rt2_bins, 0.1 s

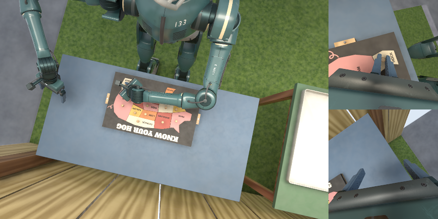R 461 -460 149, 47 -18 -87, -34 -94 1, 110. L 330 -156 38, -27 -48 -84, -87 49 0, 12. Base. Camera 500 84 1245, -8 -1 -100, -23 97 1

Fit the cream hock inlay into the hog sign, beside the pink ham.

0 128 128 128 128 128 128 0 128 128 128 128 128 128 198 128 128 128
